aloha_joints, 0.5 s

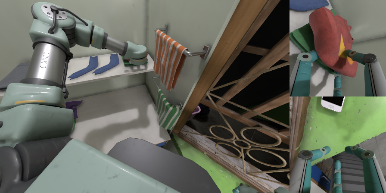R joints 69 83 -124 136 -156 68 70, 201 -378 886, 0 0 -100, -94 34 0, 44, tips 0 -30 146, 26 15 146, -26 15 147. L joints 119 35 -133 104 -164 83 95, 682 314 1229, 80 40 -45, 36 29 89, 48, tips 0 31 147, 30 -13 144, -27 -16 146. Torso joints 506. Base. Head 22 48. Camera 98 27 1539, 62 25 -74, 37 -93 0
[2.070, 0.615, -2.319, 1.809, -2.868, 1.453, 1.656, 0.33, 0.000, 0.031, 0.147, 0.030, -0.013, 0.144, -0.027, -0.016, 0.146, 1.202, 1.455, -2.162, 2.381, -2.724, 1.183, 1.214, 0.31, 0.000, -0.030, 0.146, 0.026, 0.015, 0.146, -0.026, 0.015, 0.147, 0.506, 0.000, 0.000, 0.000, 0.383, 0.837]

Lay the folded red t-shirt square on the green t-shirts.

[2.070, 0.619, -2.318, 1.808, -2.865, 1.451, 1.656, 0.00, 0.000, 0.011, 0.140, 0.004, -0.003, 0.137, -0.005, -0.002, 0.137, 1.202, 1.456, -2.162, 2.381, -2.723, 1.182, 1.213, 0.31, 0.000, -0.030, 0.146, 0.026, 0.015, 0.146, -0.026, 0.015, 0.147, 0.506, 0.000, 0.000, 0.000, 0.381, 0.838]
